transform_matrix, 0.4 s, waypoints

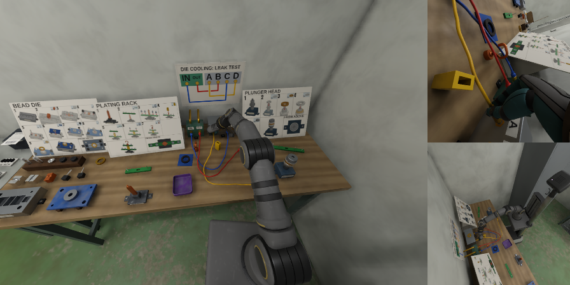R 641 205 57, 43 -1 -90, -12 99 -7, 0, tips 14 29 106, 14 45 106, 5 37 56. Base. Head 3 47. Camera 18 164 661, 68 4 -74, 6 -100 0
matrix: -0.895 -0.116 0.432 0.641 -0.135 0.991 -0.014 0.205 -0.426 -0.071 -0.902 0.057; gripper: 0.000; thumb: 0.014 0.029 0.106; index: 0.014 0.045 0.106; middle: 0.005 0.037 0.056
base: 0.000 0.000 0.000
head: 0.060 0.827

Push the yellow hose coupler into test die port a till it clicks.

matrix: -0.893 -0.114 0.436 0.659 -0.133 0.991 -0.015 0.207 -0.430 -0.071 -0.900 0.057; gripper: 0.001; thumb: 0.014 0.042 0.102; index: 0.015 0.035 0.103
head: 0.044 0.825
